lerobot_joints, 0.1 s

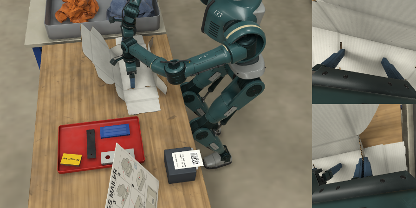R joints 110 31 -125 97 90 -57 65, 527 -153 882, 26 0 -96, 0 -100 0, 3. L joints 78 11 -92 71 -100 83 -120, 514 21 815, 1 1 -100, -1 -100 -1, 110. Torso joints 351. Base. Camera 625 1286 2112, -12 -63 -77, -98 18 0
{"right_j1.pos": 109.6, "right_j2.pos": 30.9, "right_j3.pos": -125.3, "right_j4.pos": 97.5, "right_j5.pos": 89.7, "right_j6.pos": -56.5, "right_j7.pos": 65.3, "right_grip.pos": 2, "left_j1.pos": 78.3, "left_j2.pos": 11.1, "left_j3.pos": -91.5, "left_j4.pos": 71.1, "left_j5.pos": -100.3, "left_j6.pos": 83.1, "left_j7.pos": -119.6, "left_grip.pos": 100, "t1.pos": 351.3, "forward.pos": 0.0, "left.pos": 0.0, "turn_left.pos": 0.0}

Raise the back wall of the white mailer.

{"right_j1.pos": 106.9, "right_j2.pos": 33.0, "right_j3.pos": -125.1, "right_j4.pos": 103.0, "right_j5.pos": 81.4, "right_j6.pos": -55.8, "right_j7.pos": 71.9, "right_grip.pos": 3, "left_j1.pos": 77.8, "left_j2.pos": 9.6, "left_j3.pos": -92.9, "left_j4.pos": 69.1, "left_j5.pos": -100.9, "left_j6.pos": 84.0, "left_j7.pos": -119.5, "left_grip.pos": 100, "t1.pos": 349.8, "forward.pos": 0.0, "left.pos": 0.2, "turn_left.pos": 0.0}
